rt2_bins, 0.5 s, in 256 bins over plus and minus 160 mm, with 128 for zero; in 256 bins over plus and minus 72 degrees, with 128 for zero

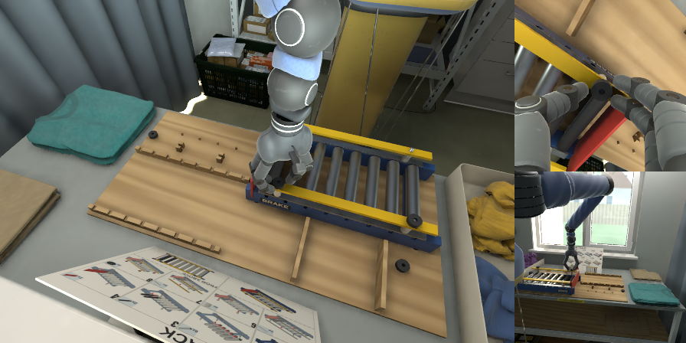R 751 -257 136, 0 0 -100, 46 -89 0, 31, tips 0 -28 177, 15 26 178, -15 26 178. Base. Camera 1105 -225 653, -57 -14 -81, -25 97 0

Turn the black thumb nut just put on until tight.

0 128 128 128 128 128 151 225 128 132 128 128 121 128 128 121 128 128 128 128
